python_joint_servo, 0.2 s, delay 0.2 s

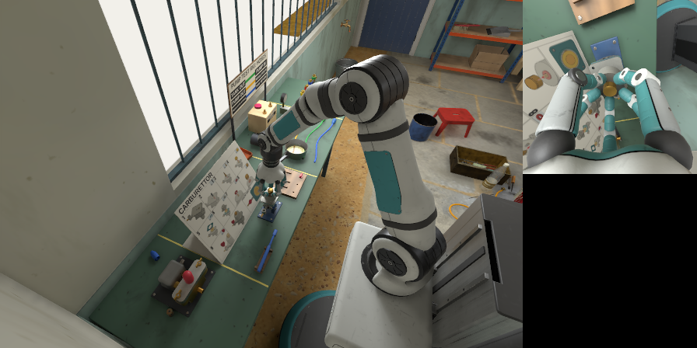R joints 28 28 115 0 38 -137, 481 -225 138, 0 0 -100, -31 95 0, 30, tips 0 -22 147, 22 -7 147, 14 19 146, -14 19 146, -22 -8 146. Torso joints 774. Base. Camera 234 391 935, 29 -62 -73, -91 -41 -1
arm.servo_j([0.493, 0.482, 2.000, 0.001, 0.660, -2.384])
arm.gripper.move(0.030)
arm.move_thumb(0.000, -0.022, 0.147)
arm.move_index(0.022, -0.007, 0.147)
arm.move_middle(0.014, 0.019, 0.146)
arm.move_ring(-0.014, 0.019, 0.146)
arm.move_little(-0.022, -0.008, 0.146)
torso.move(0.774)
base.move(0.000, 0.000, 0.000)

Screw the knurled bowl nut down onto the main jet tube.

arm.servo_j([0.493, 0.482, 2.000, 0.000, 0.662, -2.386])
arm.gripper.move(0.021)
arm.move_thumb(0.000, -0.017, 0.147)
arm.move_index(0.017, -0.005, 0.147)
arm.move_middle(0.011, 0.015, 0.146)
arm.move_ring(-0.011, 0.016, 0.146)
arm.move_little(-0.018, -0.006, 0.146)
